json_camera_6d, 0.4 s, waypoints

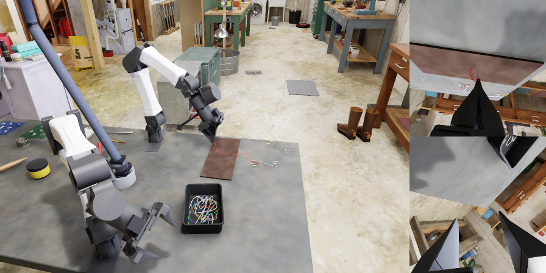R -96 246 664, 78 57 25, 48 -80 35, 75. L 29 15 1164, 52 81 27, 31 -48 82, 0. Camera 1459, -3 -87 -50
{"right": {"position": [-0.096, 0.246, 0.664], "rotation": [-0.405, 0.154, 0.901, 0.478, -0.805, 0.352], "gripper": 0.075}, "left": {"position": [0.029, 0.015, 1.164], "rotation": [-0.795, 0.348, 0.496, 0.305, -0.477, 0.824], "gripper": 0.000}}

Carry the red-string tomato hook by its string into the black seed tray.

{"right": {"position": [-0.096, 0.246, 0.664], "rotation": [-0.406, 0.154, 0.901, 0.477, -0.805, 0.352], "gripper": 0.075}, "left": {"position": [0.106, -0.076, 1.091], "rotation": [-0.711, 0.462, 0.529, 0.327, -0.450, 0.831], "gripper": 0.000}}
